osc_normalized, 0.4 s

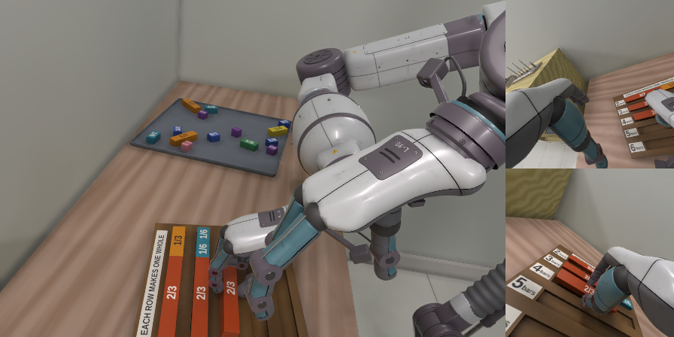R 705 50 46, 23 -2 -97, 97 -6 23, 9, tips 22 38 153, 23 80 155, 9 55 82. L 650 233 262, 0 0 -100, -98 -18 0, 119, tips 22 14 152, 30 -130 154, 6 -130 154. Base. Camera 799 489 543, -19 -84 -51, -98 15 13

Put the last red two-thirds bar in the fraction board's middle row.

[-0.020, 0.014, -0.019, 0.006, 0.022, -0.001, 1.00, 0.000, 0.000, 0.000, 0.000, 0.000, 0.000, 0.000, 0.000, 0.000, 0.000, 0.000, 0.000, 0.000, 0.000, 0.000, -1.00, 0.000, 0.000, 0.000, 0.000, 0.000, 0.000, 0.000, 0.000, 0.000, 0.000, 0.000, 0.000]
